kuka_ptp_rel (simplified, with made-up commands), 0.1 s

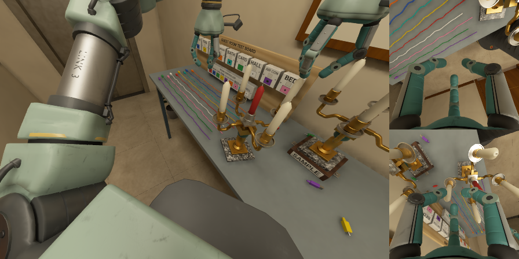R joints 127 15 -93 68 -112 139 96, 497 -76 371, 1 0 -100, 3 100 0, 33, tips 0 -25 147, 21 12 147, -21 12 147. L joints 126 21 -118 54 -101 127 -141, 584 224 311, -2 3 -100, -56 -83 -1, 36, tips 0 26 147, 22 -13 146, -22 -13 147. Torso joints 324. Base. Camera 98 36 499, 61 30 -73, 44 -90 0

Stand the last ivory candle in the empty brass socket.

R: PTP_REL {A1 0.06, A2 0.03, A3 0.05, A4 0.14, A5 0.08, A6 0.02, A7 0.14}
L: PTP_REL {A1 -0.03, A2 -0.03, A3 -0.02, A4 -0.08, A5 0.00, A6 0.01, A7 -0.06}
L: GRIP(35.7)
